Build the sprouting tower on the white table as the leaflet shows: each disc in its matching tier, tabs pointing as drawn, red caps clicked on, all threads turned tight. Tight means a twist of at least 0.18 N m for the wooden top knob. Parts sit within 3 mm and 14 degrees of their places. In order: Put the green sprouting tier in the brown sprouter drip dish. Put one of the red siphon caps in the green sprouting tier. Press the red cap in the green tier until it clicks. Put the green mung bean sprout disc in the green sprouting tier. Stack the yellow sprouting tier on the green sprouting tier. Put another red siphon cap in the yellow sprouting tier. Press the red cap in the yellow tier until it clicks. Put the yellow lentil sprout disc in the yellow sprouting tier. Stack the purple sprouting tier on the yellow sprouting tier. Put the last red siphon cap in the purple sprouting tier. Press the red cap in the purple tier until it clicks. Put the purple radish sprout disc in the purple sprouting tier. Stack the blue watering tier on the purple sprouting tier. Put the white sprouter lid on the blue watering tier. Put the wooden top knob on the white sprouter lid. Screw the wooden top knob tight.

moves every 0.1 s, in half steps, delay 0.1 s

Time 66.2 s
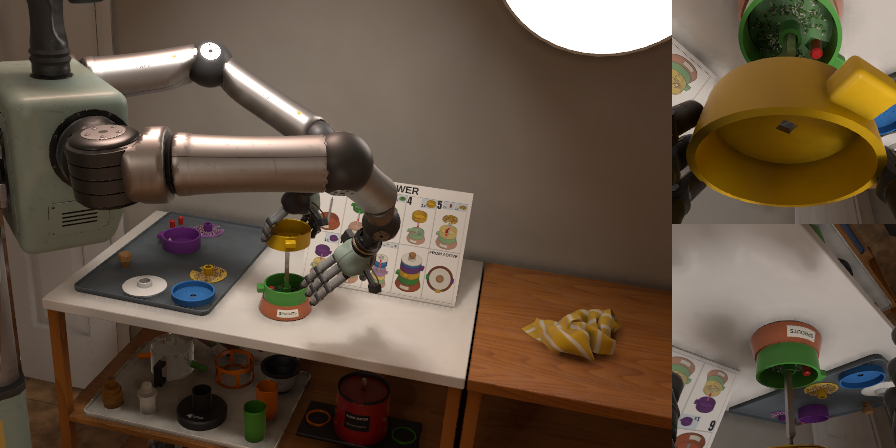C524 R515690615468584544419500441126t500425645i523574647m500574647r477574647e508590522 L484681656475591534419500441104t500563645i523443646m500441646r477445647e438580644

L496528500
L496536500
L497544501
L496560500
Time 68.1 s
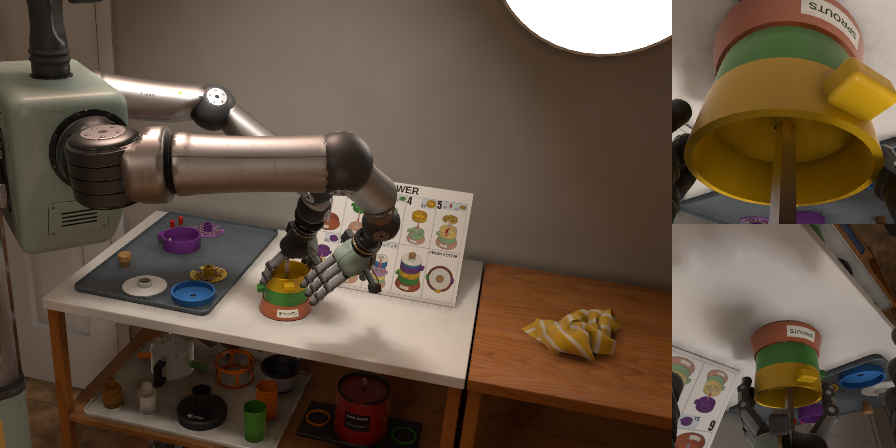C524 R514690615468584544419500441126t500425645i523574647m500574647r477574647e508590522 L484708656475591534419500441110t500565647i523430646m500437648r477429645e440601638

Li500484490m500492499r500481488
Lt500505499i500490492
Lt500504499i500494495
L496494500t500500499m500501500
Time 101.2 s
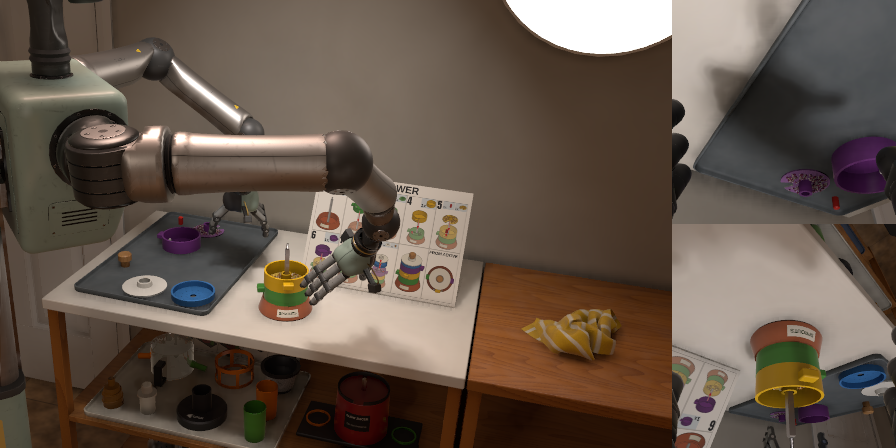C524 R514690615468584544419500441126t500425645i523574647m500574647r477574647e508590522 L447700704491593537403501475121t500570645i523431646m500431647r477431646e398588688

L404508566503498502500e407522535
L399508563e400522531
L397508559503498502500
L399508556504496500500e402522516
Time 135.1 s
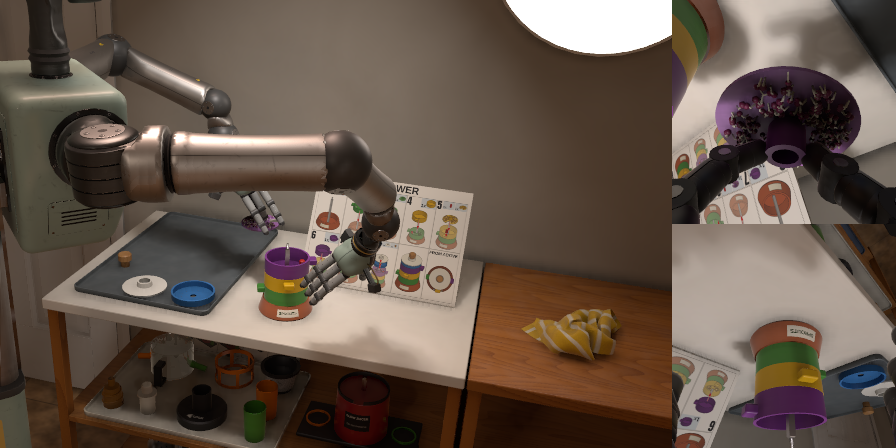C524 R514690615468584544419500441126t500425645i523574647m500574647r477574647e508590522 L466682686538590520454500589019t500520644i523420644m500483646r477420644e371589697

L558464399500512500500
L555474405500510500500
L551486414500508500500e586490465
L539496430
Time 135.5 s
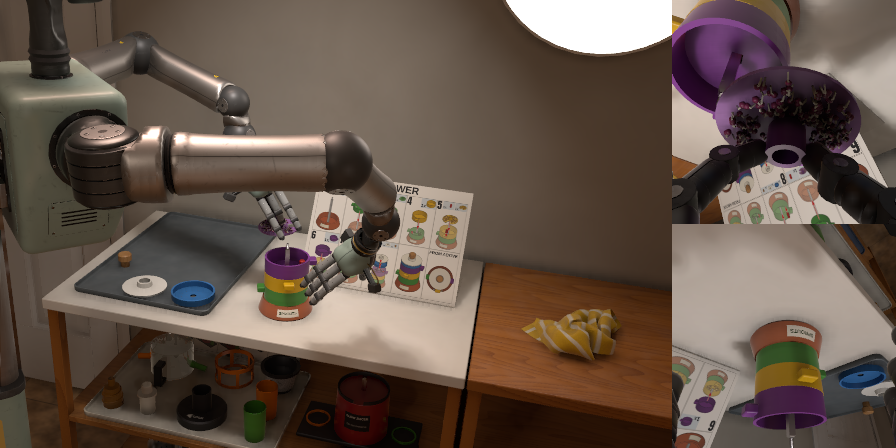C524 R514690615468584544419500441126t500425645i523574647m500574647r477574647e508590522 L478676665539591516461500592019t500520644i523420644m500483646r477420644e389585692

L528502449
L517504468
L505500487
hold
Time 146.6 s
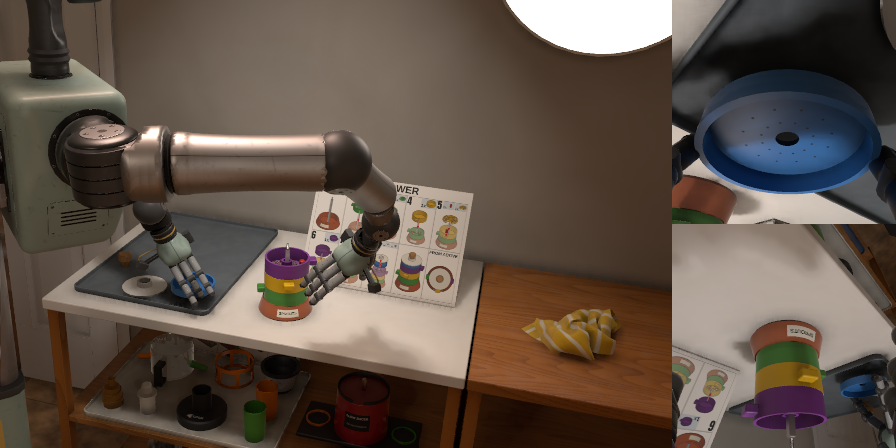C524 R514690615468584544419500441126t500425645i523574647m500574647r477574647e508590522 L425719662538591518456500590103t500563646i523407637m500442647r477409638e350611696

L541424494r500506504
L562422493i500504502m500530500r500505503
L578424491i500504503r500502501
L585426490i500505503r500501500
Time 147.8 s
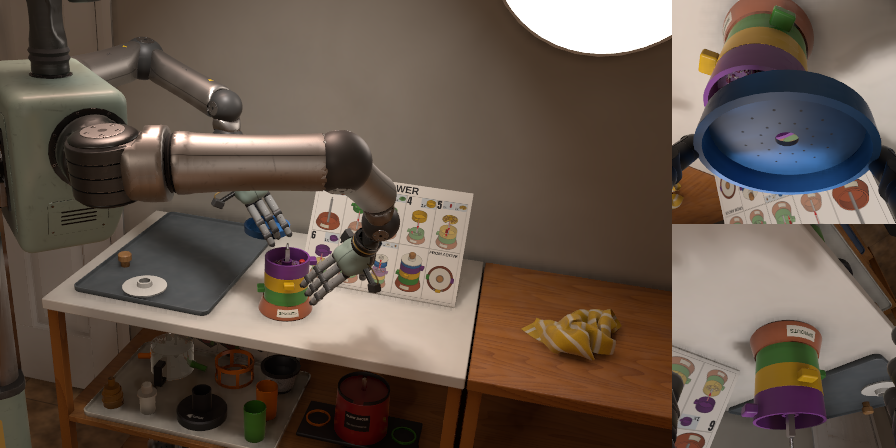C524 R514690615468584544419500441126t500425645i523574647m500574647r477574647e508589522 L473676658537591518456500590103t500563645i523420644m500442647r477419644e391588691

L552512494501500498500
L530506497r500502500
L509500496501500498500
hold
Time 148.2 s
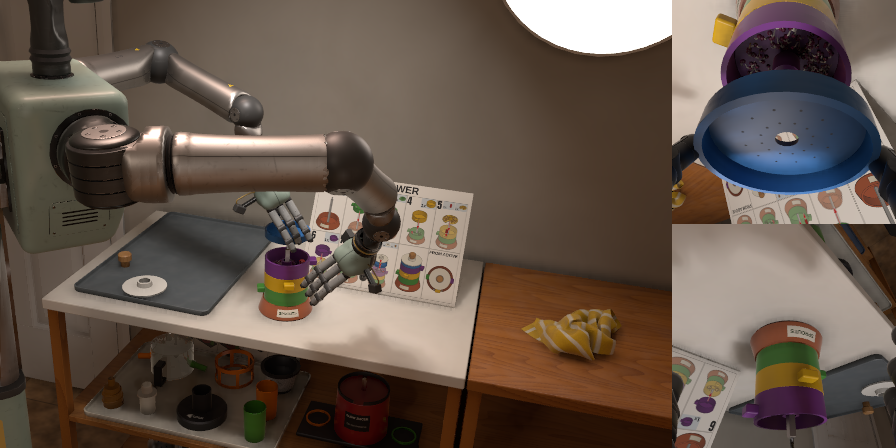C524 R515690615468584544419500441126t500425645i523574647m500574647r477574647e508590522 L483678657538591519455500589103t500563645i523422645m500442647r477421645e401589687

hold
hold
L499512497
L499526497
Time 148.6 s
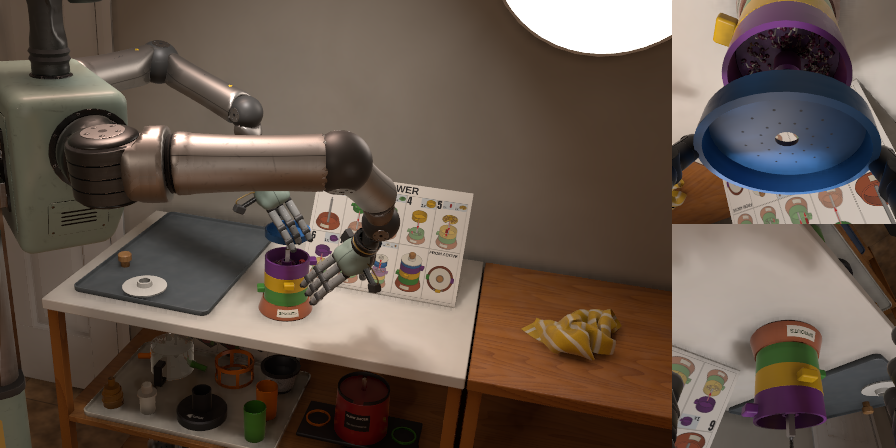C524 R514690615468584544419500441126t500425645i523574647m500574647r477574647e508590522 L483678656538591519455500590103t500563645i523422645m500442647r477422645e401589687

L499530497
L498526499
L497524498
L497524498500500500500
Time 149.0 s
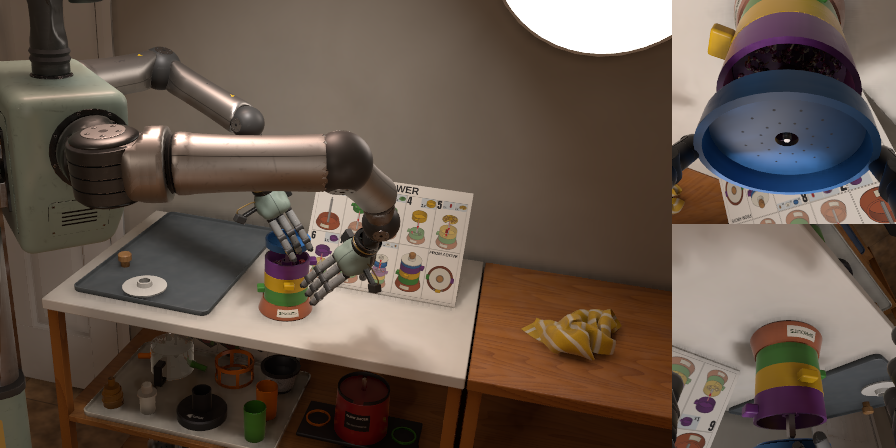C524 R514690615468584544419500441126t500425645i523574647m500574647r477574647e508590522 L484685656538591519455500590103t500563645i523422645m500442647r477422645e402593686

L498522499
L498524499
L498524499
L497520501
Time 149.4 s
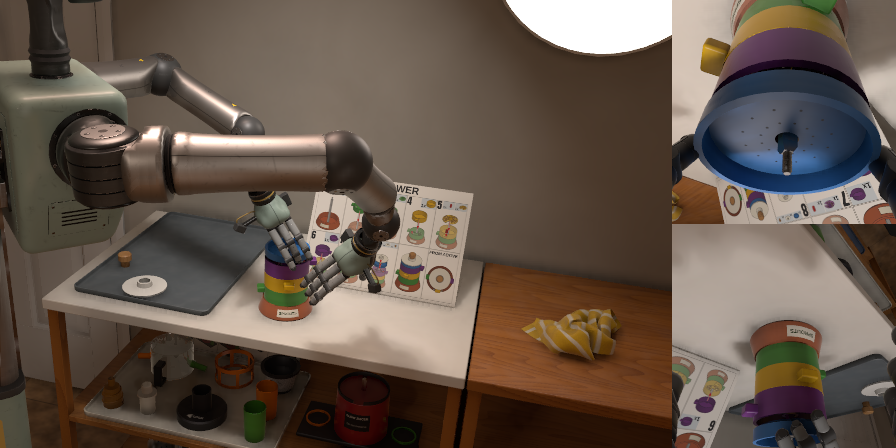C524 R514690615468584544419500441126t500425645i523574647m500574647r477574647e508590522 L483691656538591519455500590103t500563645i523422645m500442647r477422645e402596686

hold
L497502498
hold
hold
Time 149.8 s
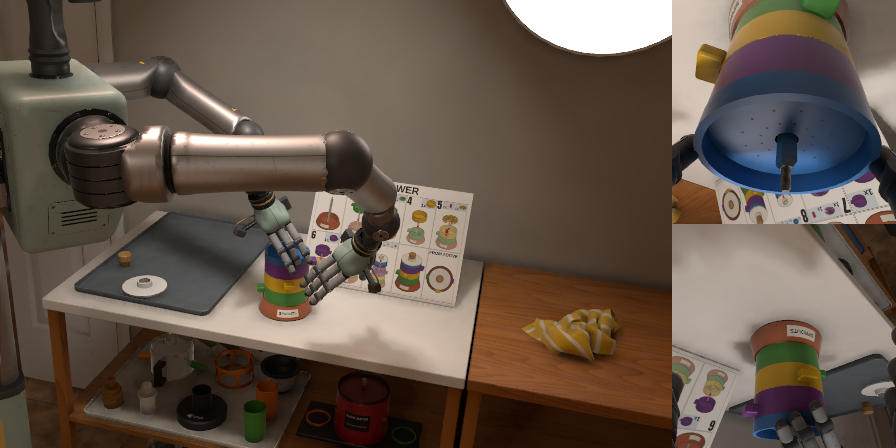C524 R514690615468584544419500441126t500425645i523574647m500574647r477574647e508590522 L484692656538591519455500590104t500563645i523422645m500441647r477422645e402598686

Lt500486502m500522501
L498498499t500495501m500508501
Lt500501500m500499500
hold
Lt500501500m500499500
L497496498
L497486498t500503500i500498499m500497500r500498499
L498474499t500507500i500491495m500491500r500491496
L498466499t500508500i500486492m500492500r500484491e502478501
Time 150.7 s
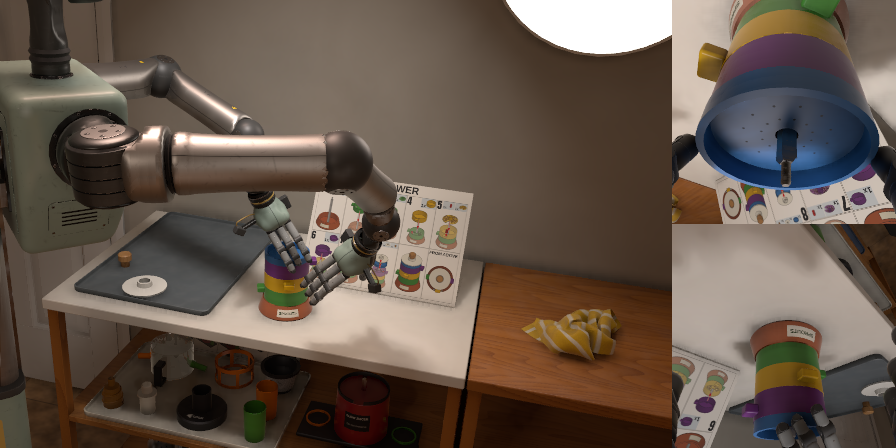C524 R514690615468584544419500441126t500425645i523574647m500574647r477574647e508590522 L483691656538591519456500590110t500566645i523421645m500438647r477421644e402597686

L498464499t500505500i500486492
L498476499t500501500i500487491r500487491
L498492499t500498500i500489492r500491493
Li500491493r500493495
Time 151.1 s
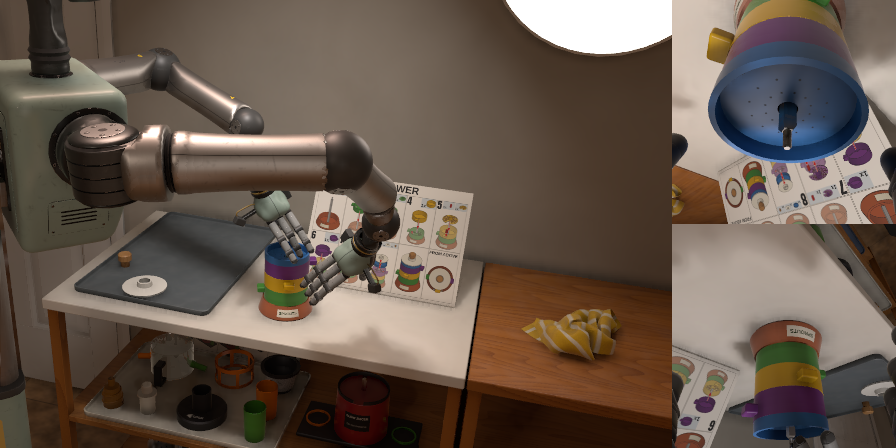C524 R514690615468584544419500441126t500425645i523574647m500574647r477574647e508589522 L483685656538591519455500590123t500572645i523406635m500431646r477405635e402593686

Lr500495497
L497496498i500496497m500502500r500496497
L484490492t500497500m500506500
L470482487t500493500m500509500
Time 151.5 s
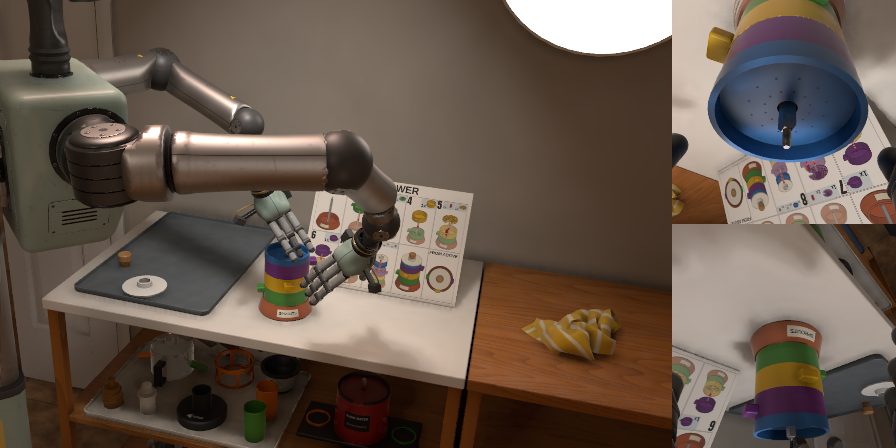C524 R514690615468584544419500441126t500425645i523574647m500574647r477574647e508589522 L483685656538591519455500590120t500570645i523397629m500432647r477398630e402593686

L451478485500498500500t500490500m500510500
L432482485499494502500t500490500m500511500
L419498496499490502500t500492500m500511500
L413514506498488503500t500494499m500512500e462502521
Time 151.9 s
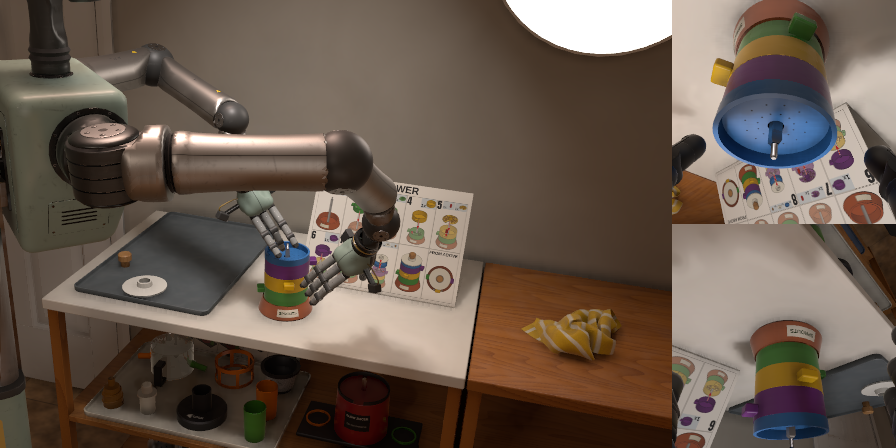C524 R514690615468584544419500441126t500425645i523574647m500574647r477574647e508589522 L472681653537591520453500588098t500560645i523397629m500444647r477398629e398591689

L410526514498486503500t500494499m500512500
L412530515498484503500t500493499m500512500
L411532517498484503500t500492500m500512500
L411532517498484503500t500491500m500511500
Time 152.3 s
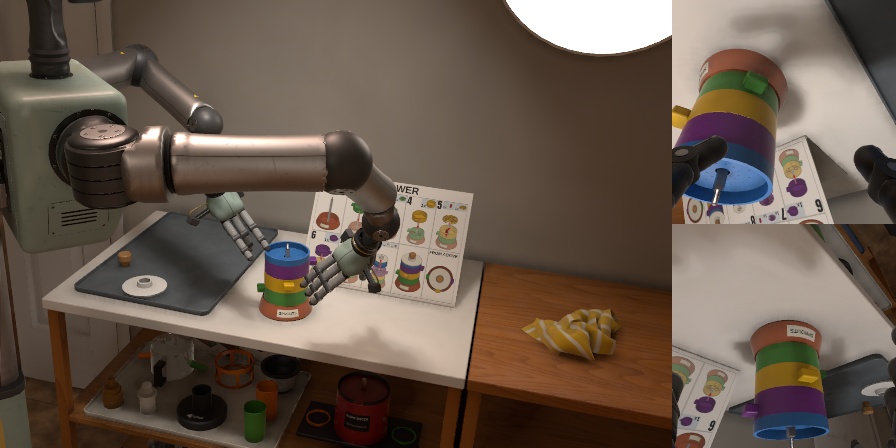C524 R514690615468584544419500441126t500425645i523574647m500574647r477574647e508590522 L452687656533592522444500583078t500554645i523397629m500458647r477398629e387593693

L411532517498484503500t500491500m500505500
L414532516498484503500t500490500m500504500
L414530516498484503500t500491500e438514510
L412532515498486503500t500491500e432510508
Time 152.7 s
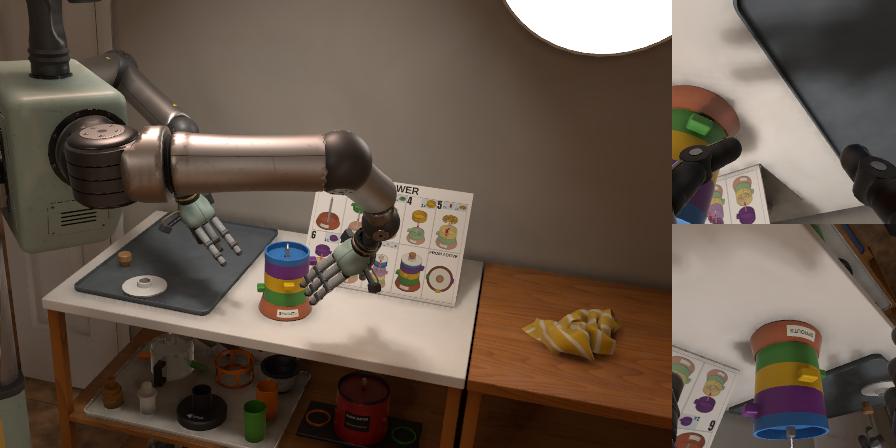C524 R514690615468584544419500441126t500425645i523574647m500574647r477574647e508590522 L433695660528593524434500575061t500544645i523397629m500466647r477398629e374598696

L414532516498486503500t500499500m500503500e424514506
L414530516498484503500t500492499i500502502m500514497r500503503e418516505
L412530515496484502500t500498500i500501500m500501500r500499500e409512497
L412532515496484502500m500499500e403508491
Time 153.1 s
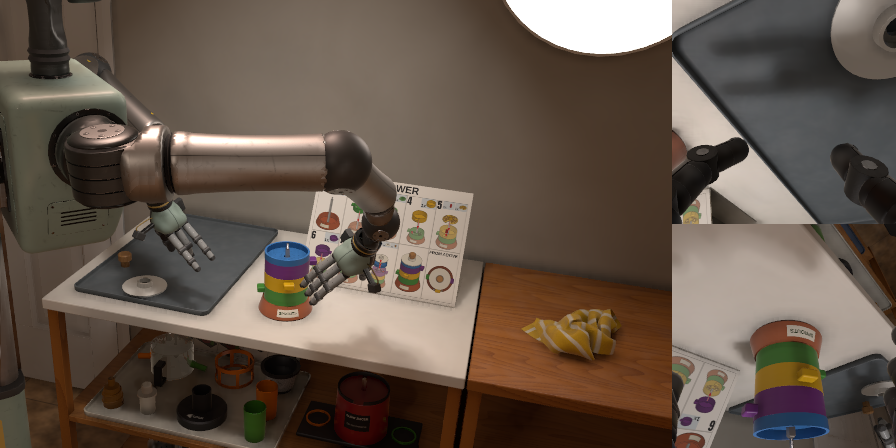C524 R514690615468584544419500441126t500425645i523574647m500574647r477574647e508590522 L415702664523594525426500567047t500538645i523398629m500473646r477398630e357601698

L414532516499484502500t500498500i500499499m500493501r500499499
L416534515499486502500i500496496
L432538513497488501500i500496496
L448540509497490501500
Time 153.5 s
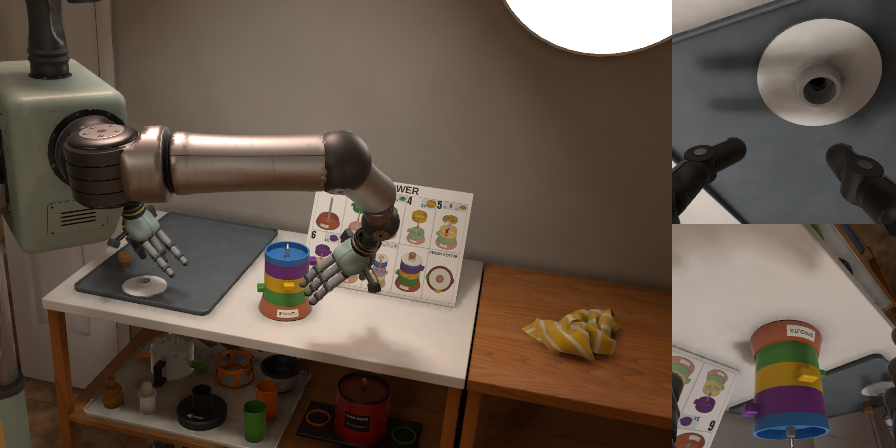C524 R514690615468584544419500441126t500425645i523574647m500574647r477574647e508590522 L397709668518595526419500558050t500536645i523400631m500468646r477399630e335602695

L470536503i500498498r500498498
L487528502
L496514500500500500500i500498498
L499504497
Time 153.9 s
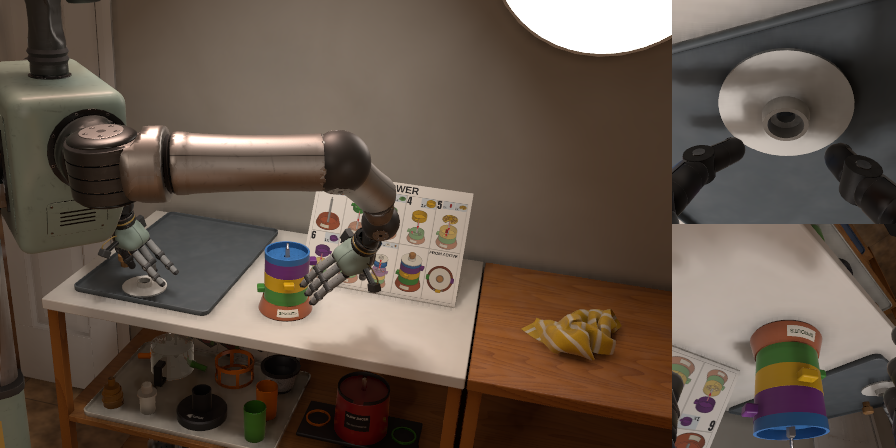C524 R514690615468584544419500441126t500425645i523574647m500574647r477574647e508590522 L391717669517595526417500556050t500535645i523401632m500467646r477399631e328603692

hold
hold
Li500497498
hold
Li500496496
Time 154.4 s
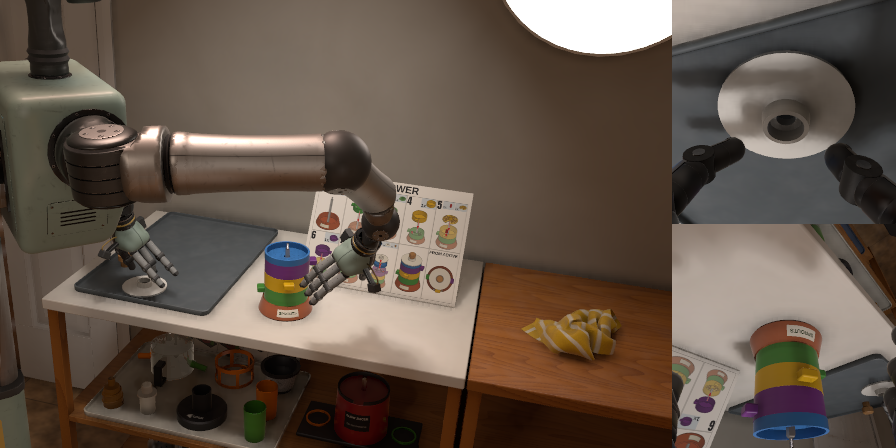C524 R514690615468584544419500441126t500425645i523574647m500574647r477574647e508590522 L391717669517595526417500556050t500535645i523402633m500467646r477399631e328603692

L499498497i500497497
hold
hold
L502516504
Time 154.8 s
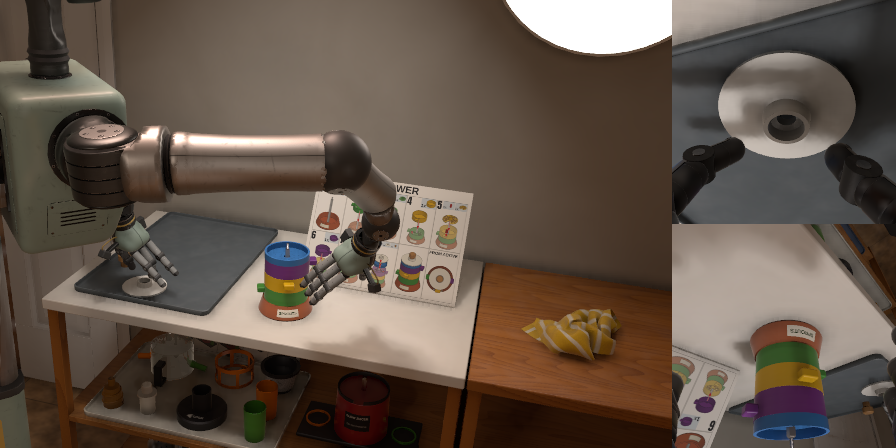C524 R514690615468584544419500441126t500425645i523574647m500574647r477574647e508590522 L391717669517595526417500556050t500535645i523398630m500467646r477399631e328603692

L506534510
L504538509
L502530504
L500516500
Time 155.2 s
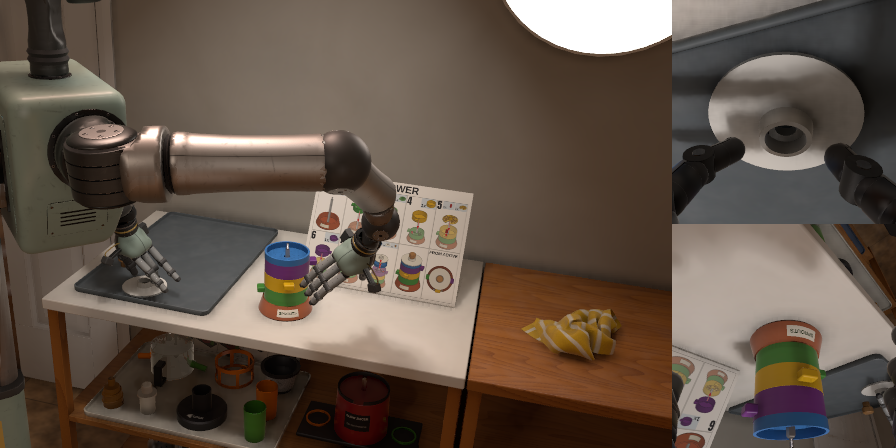C524 R514690615468584544419500441126t500425645i523574647m500574647r477574647e508590522 L392723671517595526417500555050t500535645i523398629m500467646r477399631e331605693

L499504497
hold
hold
Lt500499500m500501500r500498498
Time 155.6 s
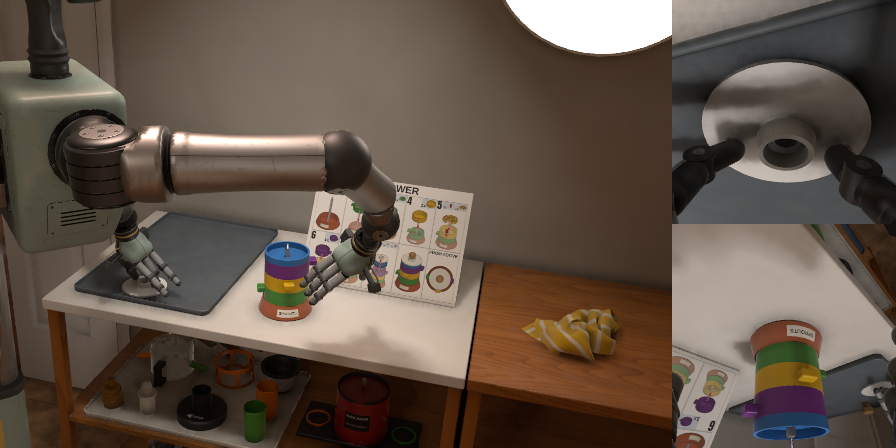C524 R514690615468584544419500441126t500425645i523574647m500574647r477574647e508590522 L392725671517595526417500556050t500535645i523398629m500467646r477399631e332606693

Lt500495500m500505500
Lt500492500m500508500
Lt500489500m500511500r500498498
Lt500499500m500501500
Lt500495499i500502502m500507499r500499499
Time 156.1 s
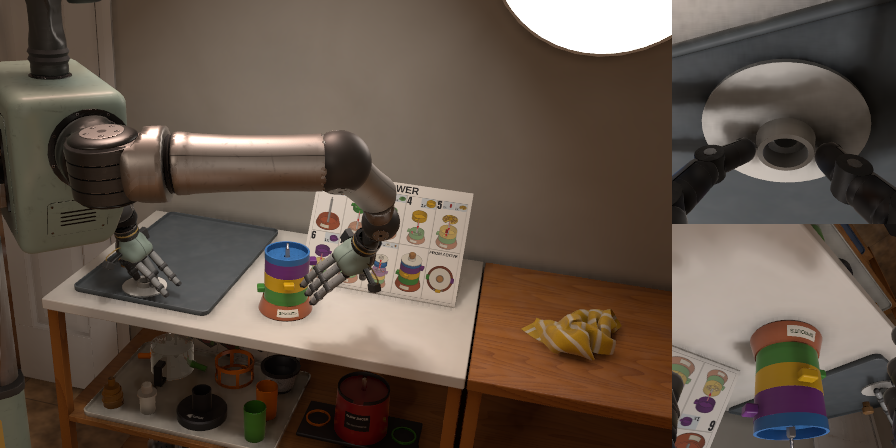C524 R514690615468584544419500441126t500425645i523574647m500574647r477574647e508590522 L392725671517595526417500556035t500528645i523398629m500475646r477400631e332606693

Lt500492498i500506505m500512496r500502502
Lt500488497m500517495r500505504
L499496497i500506505r500507506
L499476497t500489497i500506505r500507505
L499454497i500507505r500506504
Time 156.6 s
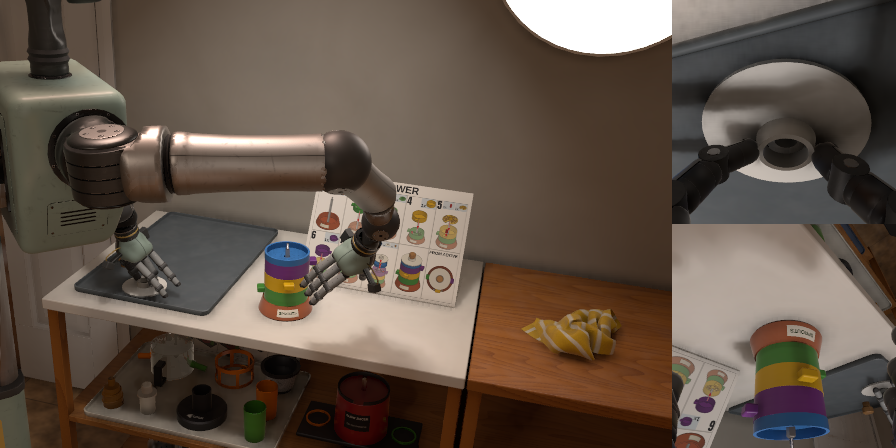C524 R514690615468584544419500441126t500425645i523574647m500574647r477574647e508590522 L392725671517595526417500556032t500527645i523403634m500477646r477404635e332606693

L504440498i500507505r500504503
L515432495500502500500i500506504
L545432492500506500500i500506504r500498499
L573438488502508501500
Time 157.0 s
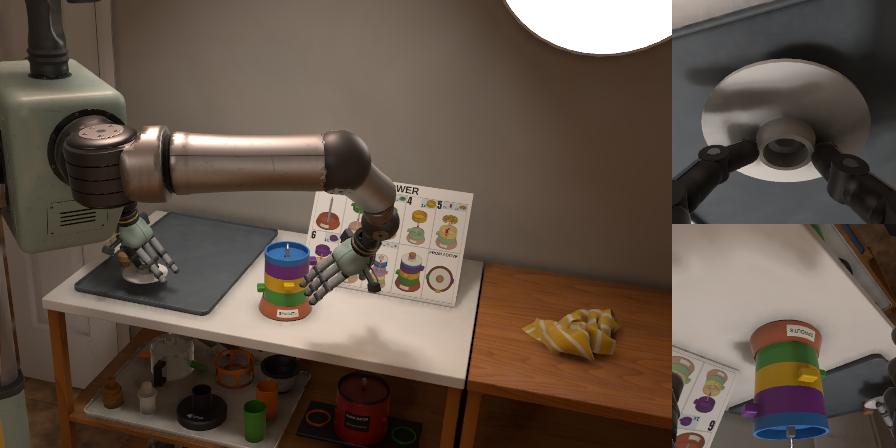C524 R514690615468584544419500441126t500425645i523574647m500574647r477574647e508590522 L394713671518595525417501556032t500527645i523411640m500477646r477412641e328602692

L594446484502510501500
L604452483502512501500
L605452481502512501500
L603452480500512500500
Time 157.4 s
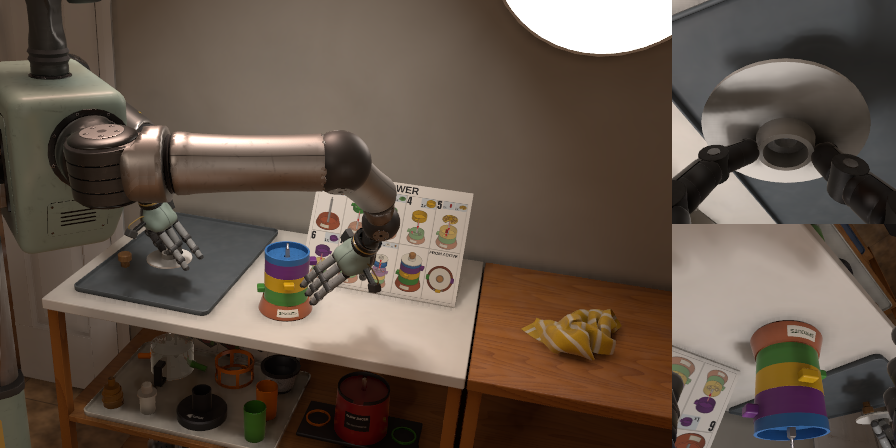C524 R514690615468584544419500441126t500425645i523574647m500574647r477574647e508590523 L412701668520595524422500562032t500527645i523415642m500477646r477411640e348602697

L603452480500512500500e609472497
L601452479500512500500e608454490
L603452480502514501500e608442483
L605452481500514500500e593442477
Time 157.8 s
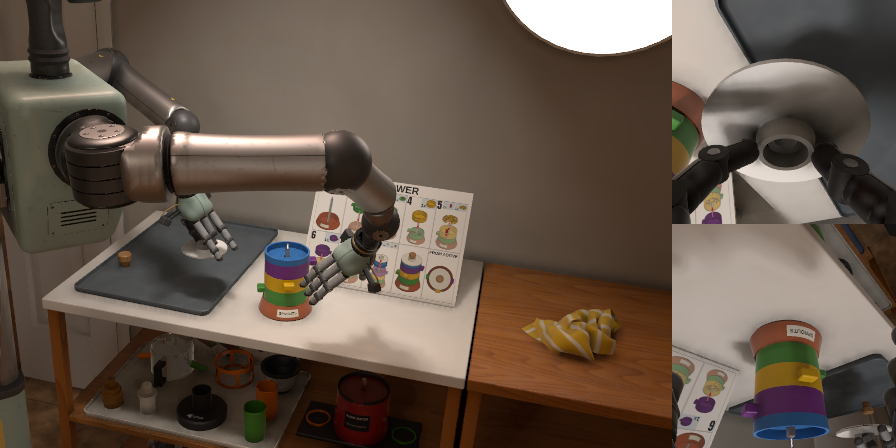C524 R514690615468584544419500441126t500425645i523574647m500574647r477574647e508590522 L435691664522595522428500569032t500527645i523415642m500477646r477411640e372595697

L602454482500512500500e581456474
L602452482500512500500
L602452482501512498500
L599460482501512498500
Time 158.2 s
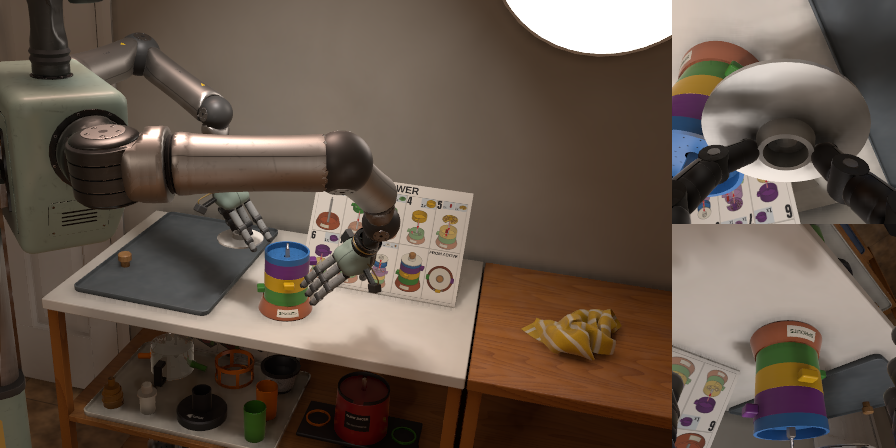C524 R515690615468584544419500441126t500425645i523574647m500574647r477574647e508589522 L457681660523595520435500576032t500527645i523415642m500477646r477411640e390585692

L591474484500510500500
L584488485
L561500488
L543502491499502497500e531502479
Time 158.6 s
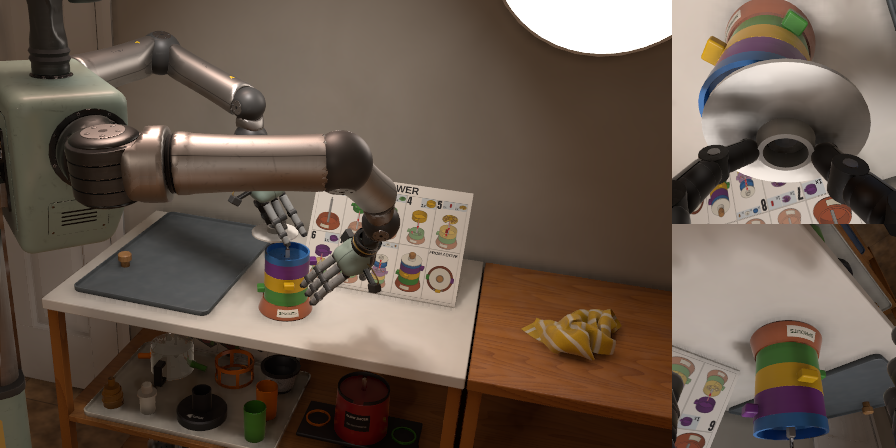C524 R514690615468584544419500441126t500425645i523574647m500574647r477574647e508590522 L478676657524595519440499580032t500527645i523415642m500477646r477411640e404583684

L519500495
hold
L496498500
hold
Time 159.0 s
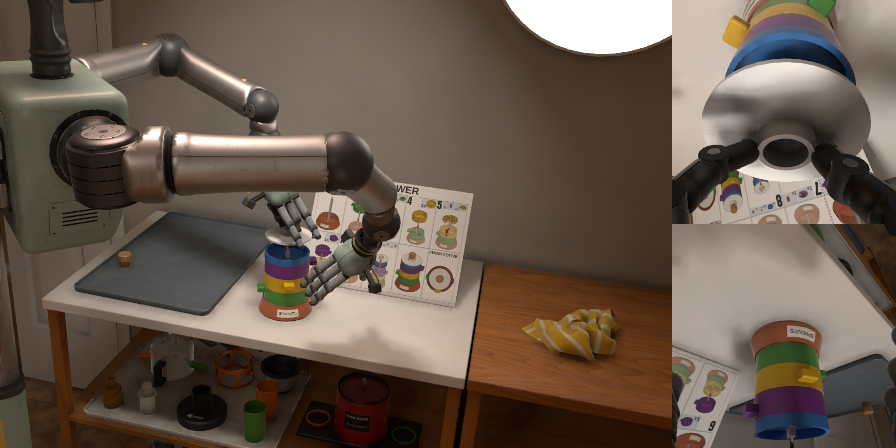C524 R514690615468584544419500441126t500425645i523574647m500574647r477574647e508590522 L484677656525595518441500581032t500527645i523415642m500477646r477411640e408583682

hold
hold
L497498501
hold
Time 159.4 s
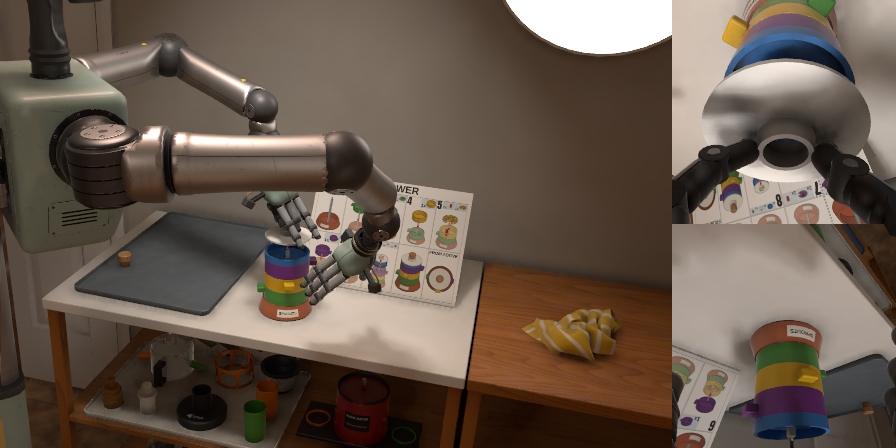C524 R514690615468584544419500441126t500425645i523574647m500574647r477574647e508590522 L484677656525595518441500581032t500527645i523415642m500477646r477411640e408584682

L496498500
hold
hold
hold
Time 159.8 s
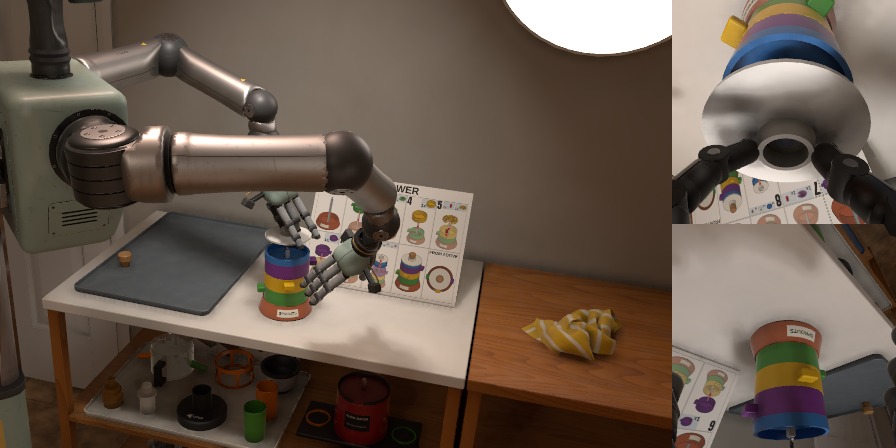C524 R514690615468584544419500441126t500425645i523574647m500574647r477574647e508590522 L483677656525595518441500581032t500527645i523415642m500477646r477411640e408584682

L498510499502500501500
L498522499503500502500
L498526499
L498524499
L498522499
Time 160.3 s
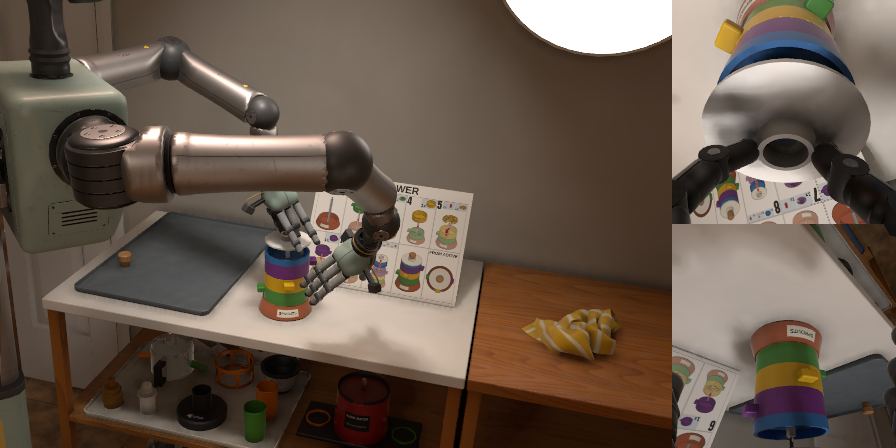C524 R514690615468584544419500441126t500425645i523574647m500574647r477574647e508590522 L484681656524595519441499581032t500527645i523415642m500477646r477411640e409586681

L498520499
L497520498
L497516498
L498510499
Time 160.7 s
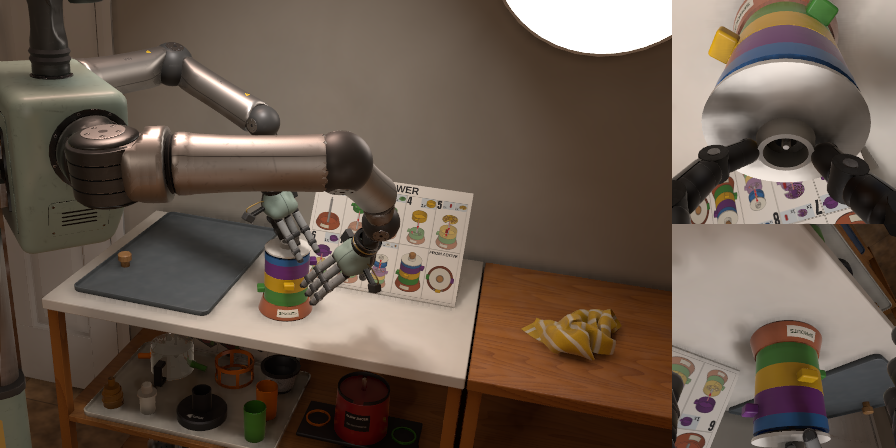C524 R514690615468584544419500441126t500425645i523574647m500574647r477574647e508590522 L484686656524595519441499581032t500527645i523415642m500477646r477411640e410589681

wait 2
Lt500492498m500511497
L498498499t500497499m500504499
Lt500501500m500499500
hold
